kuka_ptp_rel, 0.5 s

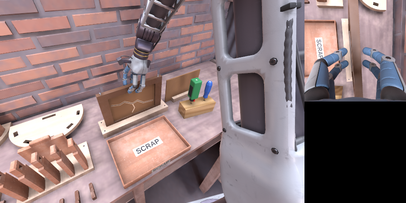R joints -8 24 103 24 50 -25, 814 159 218, 4 33 -94, 95 28 14, 37, tips 19 -26 146, 18 26 147, -18 27 146, -18 -27 146. Torso joints 422. Base. Head -12 41. Camera 289 173 581, 74 -16 -66, -21 -98 0

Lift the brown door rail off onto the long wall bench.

GRIP(20.2)
SET_thumb({thumb_x 0.0, thumb_y 5.3, thumb_z -0.1})
SET_index({index_x 0.0, index_y -6.2, index_z 0.0})
SET_middle({middle_x 0.0, middle_y -4.7, middle_z 0.0})
SET_ring({ring_x 0.0, ring_y 4.7, ring_z 0.0})
